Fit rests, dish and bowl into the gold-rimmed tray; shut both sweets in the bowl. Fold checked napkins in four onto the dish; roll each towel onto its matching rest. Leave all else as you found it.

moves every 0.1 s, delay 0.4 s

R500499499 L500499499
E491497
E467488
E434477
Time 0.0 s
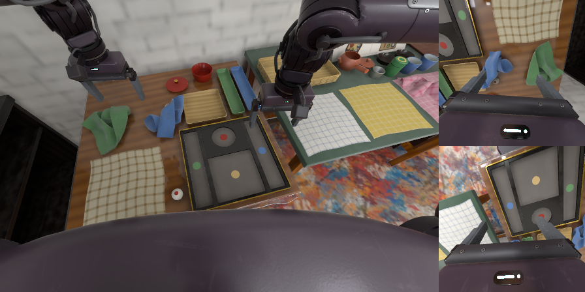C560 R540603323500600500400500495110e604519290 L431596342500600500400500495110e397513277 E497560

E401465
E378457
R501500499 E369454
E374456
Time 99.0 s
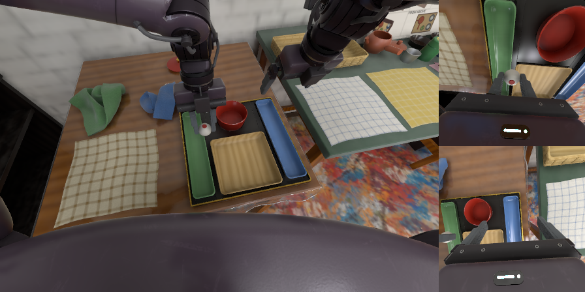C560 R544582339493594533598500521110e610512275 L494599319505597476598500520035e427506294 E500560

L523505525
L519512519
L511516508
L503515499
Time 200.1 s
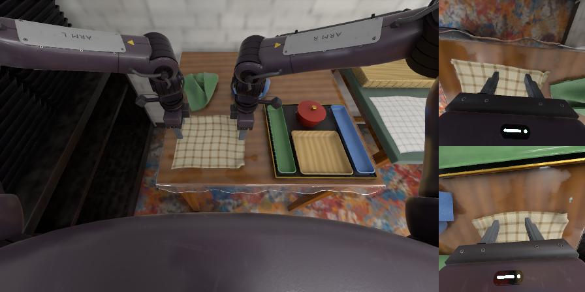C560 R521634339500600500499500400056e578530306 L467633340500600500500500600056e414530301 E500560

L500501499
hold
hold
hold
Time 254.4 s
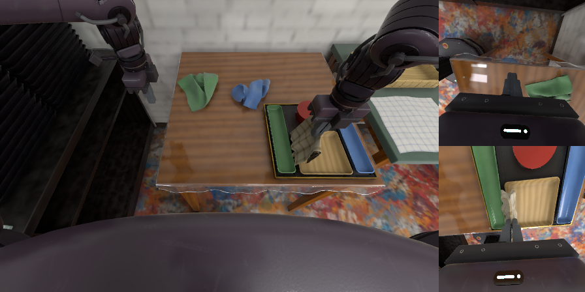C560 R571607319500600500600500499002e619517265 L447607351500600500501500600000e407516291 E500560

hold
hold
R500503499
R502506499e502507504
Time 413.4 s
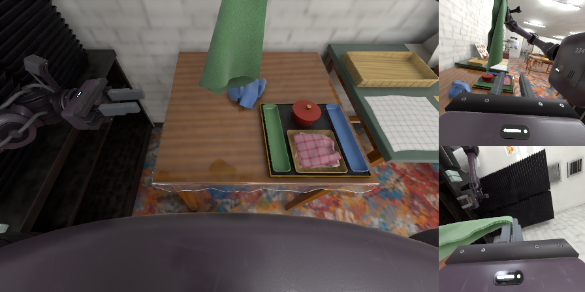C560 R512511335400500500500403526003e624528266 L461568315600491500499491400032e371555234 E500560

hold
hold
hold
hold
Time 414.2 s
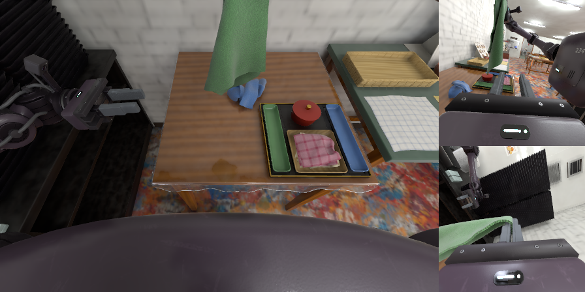C560 R512511335400500500500403526003e624528266 L461568315600491500499491400032e371555234 E500560

hold
hold
hold
hold
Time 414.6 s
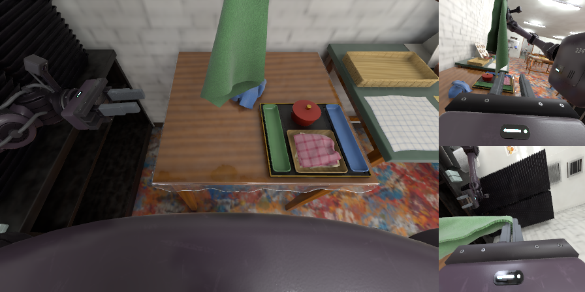C560 R512511335400500500500403526003e624528266 L461568315600491500499491400032e371555234 E500560

hold
hold
hold
hold
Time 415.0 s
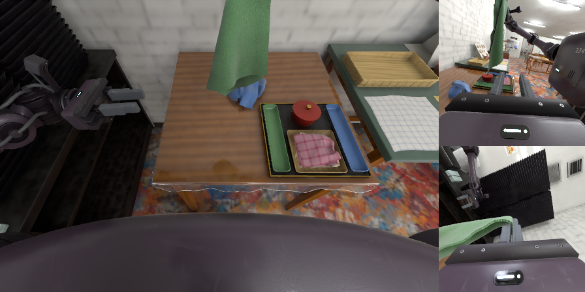C560 R512511335400500500500403526003e624528266 L461568315600491500499491400032e371555234 E500560

hold
hold
hold
hold
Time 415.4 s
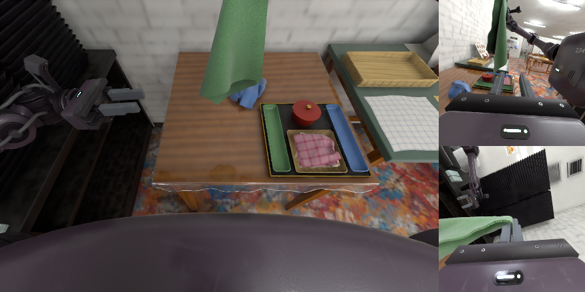C560 R512511335400500500500403526003e624528266 L461568315600491500499491400032e371555234 E500560

hold
hold
hold
hold
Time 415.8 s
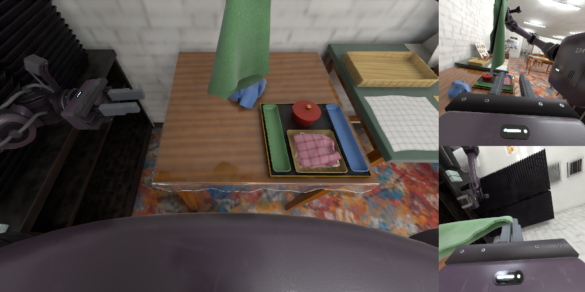C560 R512511335400500500500403526003e624528266 L461568315600491500499491400032e371555234 E500560

hold
hold
hold
hold
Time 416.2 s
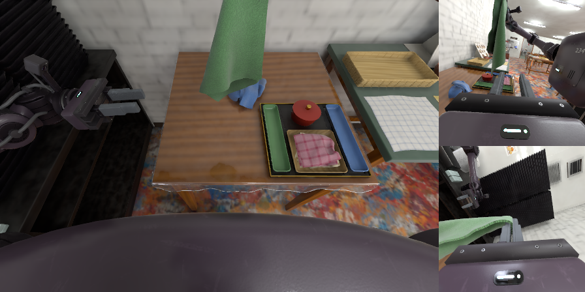C560 R512511335400500500500403526003e624528266 L461568315600491500499491400032e371555234 E500560

hold
hold
hold
hold
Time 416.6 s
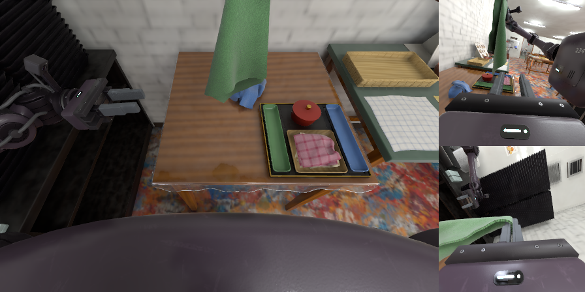C560 R512511335400500500500403526003e624528266 L461568315600491500499491400032e371555234 E500560

hold
hold
hold
hold
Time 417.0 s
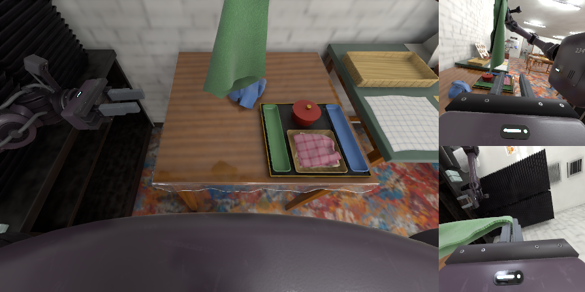C560 R512511335400500500500403526003e624528266 L461568315600491500499491400032e371555234 E500560

hold
hold
hold
hold
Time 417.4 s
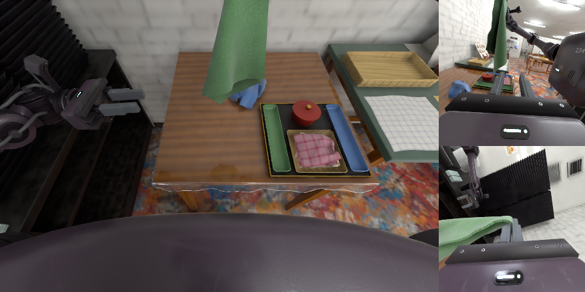C560 R512511335400500500500403526003e624528266 L461568315600491500499491400032e371555234 E500560

hold
hold
hold
hold
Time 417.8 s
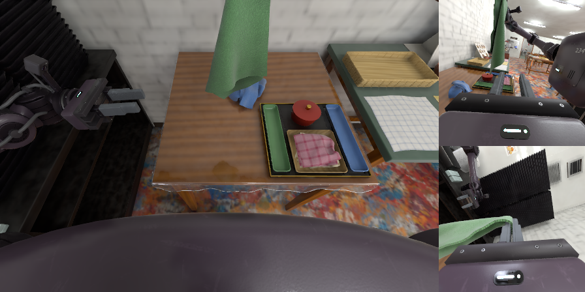C560 R512511335400500500500403526003e624528266 L461568315600491500499491400032e371555234 E500560

hold
hold
hold
hold
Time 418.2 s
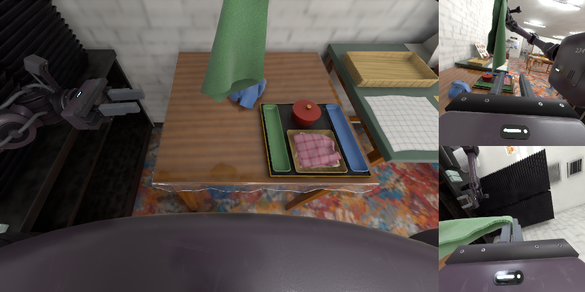C560 R512511335400500500500403526003e624528266 L461568315600491500499491400032e371555234 E500560

hold
hold
hold
hold
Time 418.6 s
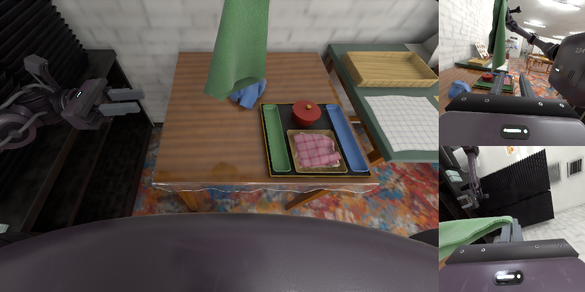C560 R512511335400500500500403526003e624528266 L461568315600491500499491400032e371555234 E500560

hold
hold
hold
hold
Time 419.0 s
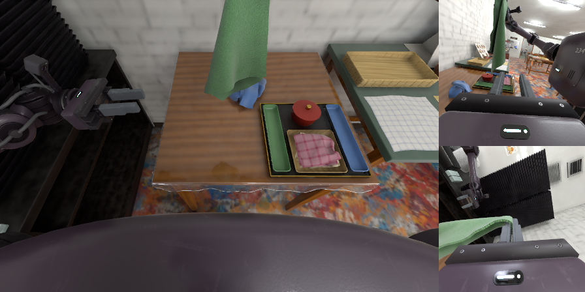C560 R512511335400500500500403526003e624528266 L461568315600491500499491400032e371555234 E500560

hold
hold
hold
hold
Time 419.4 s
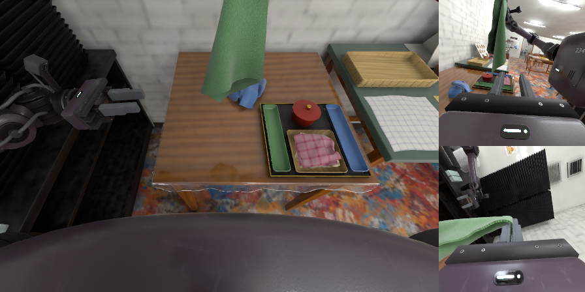C560 R512511335400500500500403526003e624528266 L461568315600491500499491400032e371555234 E500560

hold
hold
hold
hold
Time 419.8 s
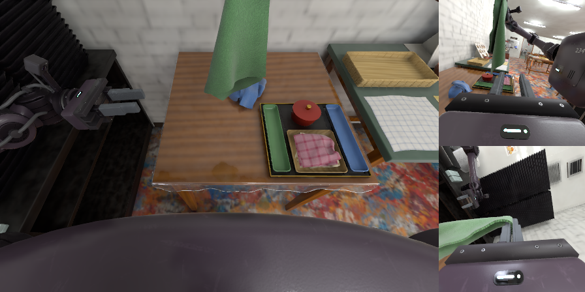C560 R512511335400500500500403526003e624528266 L461568315600491500499491400032e371555234 E500560

hold
hold
hold
hold
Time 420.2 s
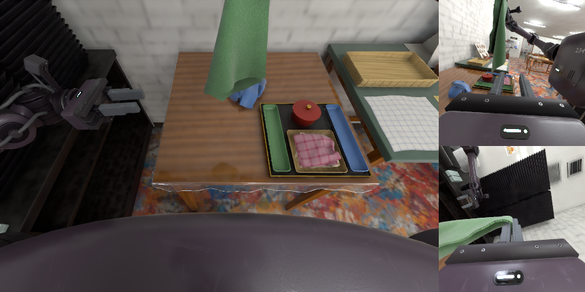C560 R512511335400500500500403526003e624528266 L461568315600491500499491400032e371555234 E500560

hold
hold
hold
hold
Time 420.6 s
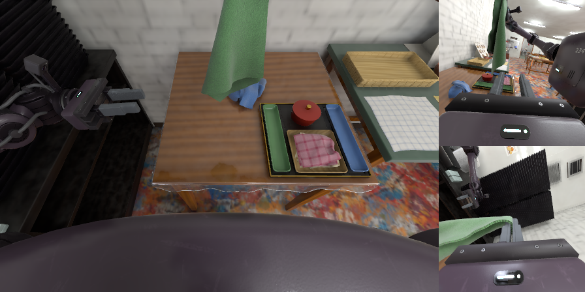C560 R512511335400500500500403526003e624528266 L461568315600491500499491400032e371555234 E500560

hold
hold
hold
hold
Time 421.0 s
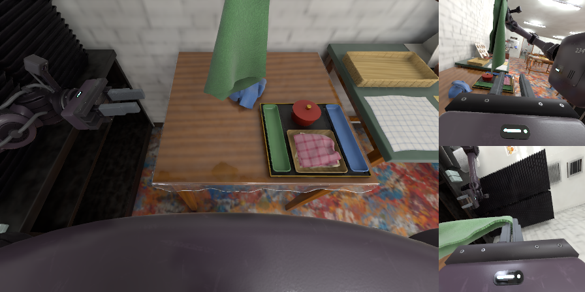C560 R512511335400500500500403526003e624528266 L461568315600491500499491400032e371555234 E500560

hold
hold
hold
hold
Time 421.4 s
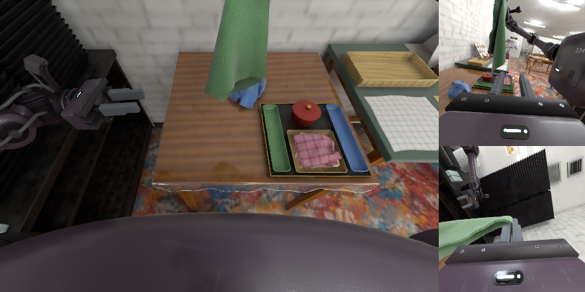C560 R512511335400500500500403526003e624528266 L461568315600491500499491400032e371555234 E500560

hold
hold
hold
hold
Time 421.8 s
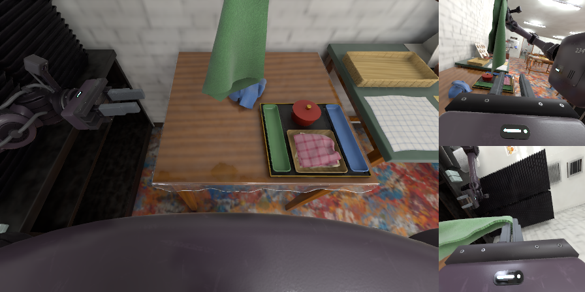C560 R512511335400500500500403526003e624528266 L461568315600491500499491400032e371555234 E500560

hold
L501500500500500500490
L504499505501501500500
L508499511501503500500
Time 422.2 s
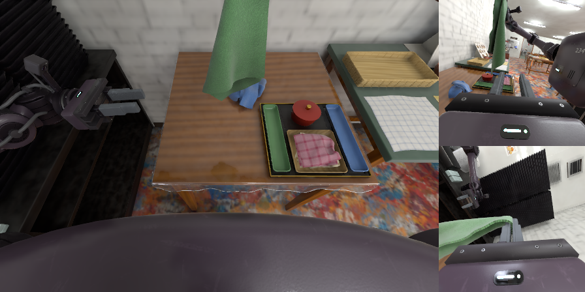C560 R512511335400500500500403526003e624528266 L461568315600491500499491400032e371555234 E500560

L513499519501504499500
L516498524502505498500e506490548
L517498525502505497500e510496549
L518498524502504497500
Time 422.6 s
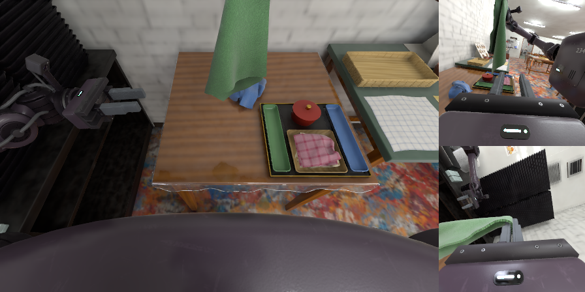C560 R512511335400500500500403526003e624528267 L461568316600491499498491400032e371554236 E500560

L519496524502504497500
L520496523502505497500
L521497522501505498500
L523496521501504498500
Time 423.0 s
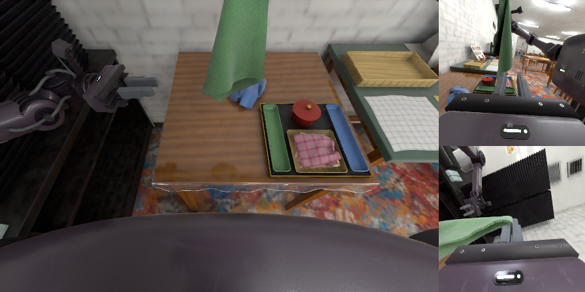C560 R512511335400500500500403526003e623528266 L467568326599489491490493401022e373550255 E500560

R500499498 L524495520502504498500
L523495518502504498500
L518496514501503498500
L512497510500502499500
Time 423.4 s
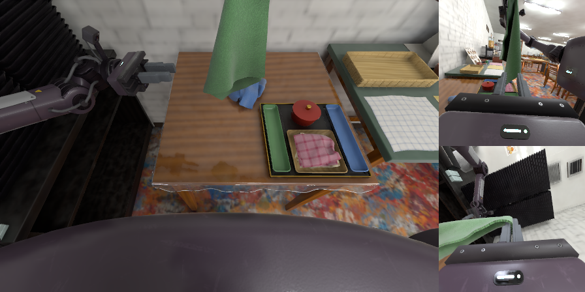C560 R512511335400500500500403526003e624528266 L476567337598486483483496402022e380552273 E500560

L506498504
hold
hold
hold
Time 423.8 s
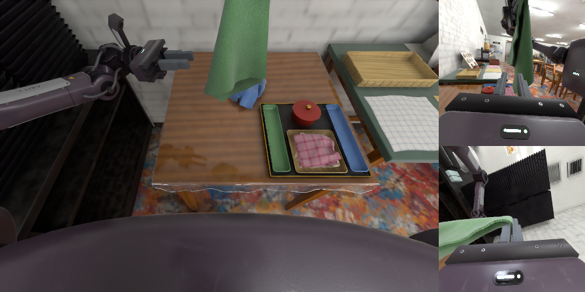C560 R512511335400500500500403526003e623528266 L485565345596483477476499403022e388557285 E500560

hold
hold
hold
hold
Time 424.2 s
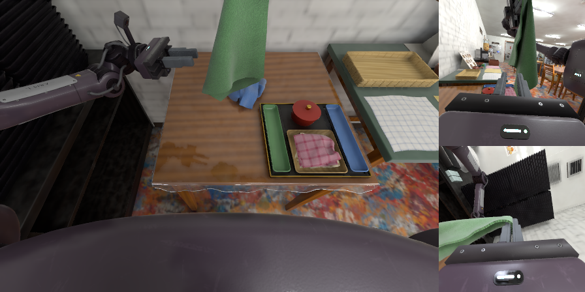C560 R512511335400500500500403526003e623528266 L487565347596483476475499403022e390557286 E500560

hold
hold
hold
hold
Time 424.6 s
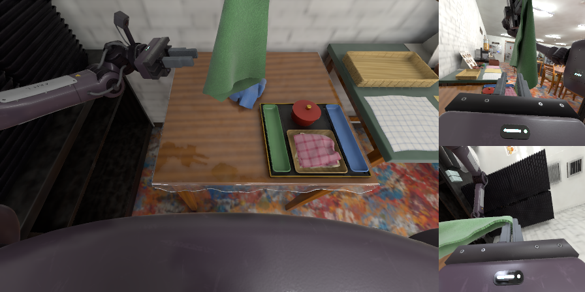C560 R512511335400500500500403526003e623528266 L487565347596483476476499403022e390557286 E500560

hold
hold
hold
hold
hold
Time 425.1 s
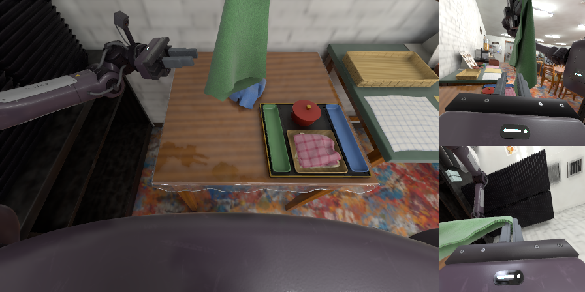C560 R512511335400500500500403526003e623528266 L487565347596483476476499403022e390557286 E500560

hold
L503498498501500500496
L506496496501499501500
L510495494500497502500
L512494493500496502500
L513494493501496503500
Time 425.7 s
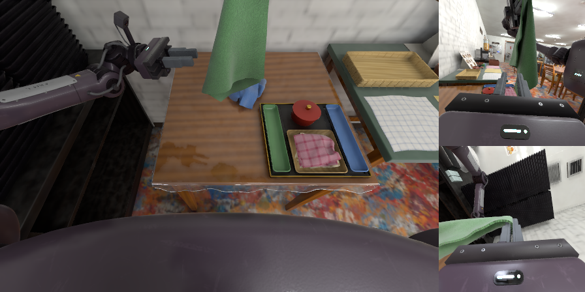C560 R512511335400500500500403526003e623528266 L487565347596483476476499403022e390557286 E500560

L513494493501497503500
L512493493501497502500
L513494493500497502500
L514495494500497502500
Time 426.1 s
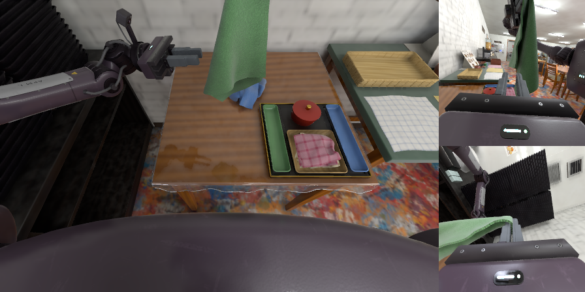C560 R512511335400500500500403526003e623528266 L491563345597485480479499402018e389553285 E500560

L514496495
L515497496
L515497496
L515497496e508496509
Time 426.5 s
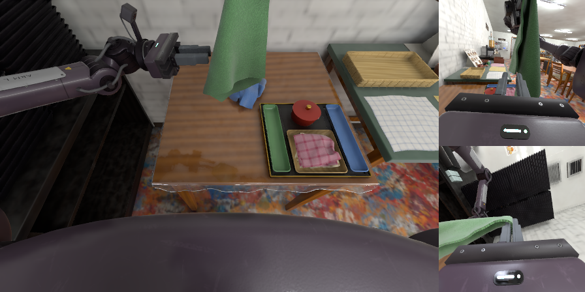C560 R512511335400500500500403526003e623528266 L497561342598489484484499401018e388548284 E500560

L514497496
L512498497
L508499498
L503499499
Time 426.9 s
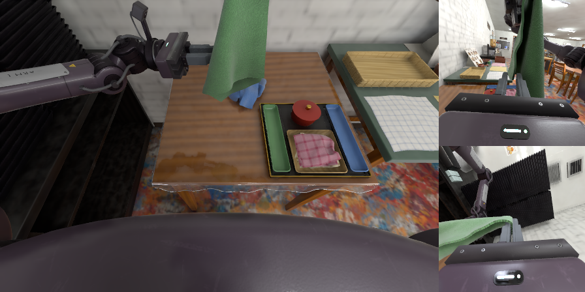C560 R512511335400500500500403526003e623528266 L503560341598490486485499401018e389546286 E500560

hold
hold
hold
hold
